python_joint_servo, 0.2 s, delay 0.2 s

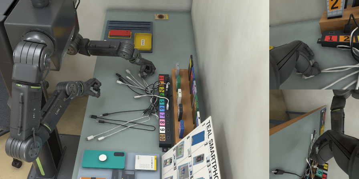R joints -7 42 -69 139 -20 -44 -30, 237 1 66, 74 10 -67, -14 99 0, 0, tips 14 33 90, 16 42 91, 5 37 57, -8 35 50, -18 33 46. L joints -10 12 -10 115 -9 -71 67, 440 205 1, 18 -31 -93, -72 -68 9, 13, tips 14 -22 90, 14 -57 92, 5 -37 62, -8 -34 55, -18 -33 50. Torso joints 794. Base. Camera 492 -991 1109, -7 70 -71, 99 11 0
right.servo_j([-0.127, 0.728, -1.201, 2.420, -0.347, -0.771, -0.522])
right.gripper.move(0.000)
right.move_thumb(0.014, 0.033, 0.090)
right.move_index(0.016, 0.042, 0.091)
right.move_middle(0.005, 0.037, 0.057)
right.move_ring(-0.008, 0.035, 0.050)
right.move_little(-0.018, 0.033, 0.046)
left.servo_j([-0.174, 0.212, -0.176, 2.014, -0.149, -1.236, 1.164])
left.gripper.move(0.013)
left.move_thumb(0.014, -0.022, 0.090)
left.move_index(0.014, -0.057, 0.092)
left.move_middle(0.005, -0.037, 0.062)
left.move_ring(-0.008, -0.034, 0.055)
left.move_little(-0.018, -0.033, 0.050)
torso.move(0.794)
base.move(0.000, 0.000, 0.000)

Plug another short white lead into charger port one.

right.move_thumb(0.014, 0.034, 0.089)
right.move_index(0.017, 0.040, 0.090)
right.move_middle(0.005, 0.037, 0.056)
left.servo_j([-0.237, 0.237, -0.120, 2.080, -0.089, -1.256, 1.163])
